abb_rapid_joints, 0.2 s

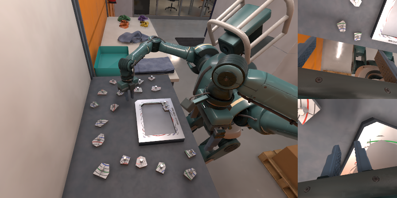R joints 96 30 -95 87 -78 85 -67, 495 -103 102, -6 10 -99, -84 -55 0, 26. L joints 6 124 28 119 -43 99 -140, 285 304 324, 0 0 -100, 0 -100 0, 110. Torso joints 374. Base. Camera 502 551 693, -14 -72 -68, -99 13 6
T_ROB_R: MoveAbsJ [96.1,29.6,-95.4,86.9,-78.3,85.1,-66.7], vmax, fine, tool0;
T_ROB_R: g_MoveTo 25.6;
T_ROB_L: MoveAbsJ [5.8,124.1,28.2,118.6,-43.4,98.8,-140.4], vmax, fine, tool0;
T_ROB_L: g_MoveTo 110.0;
Set_torso [374.5];
Set_base [0.0,0.0,0.0];

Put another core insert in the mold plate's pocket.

T_ROB_R: MoveAbsJ [95.9,23.0,-96.5,71.9,-80.8,86.7,-74.6], vmax, fine, tool0;
T_ROB_L: MoveAbsJ [5.8,124.1,28.3,118.5,-43.3,98.9,-140.5], vmax, fine, tool0;
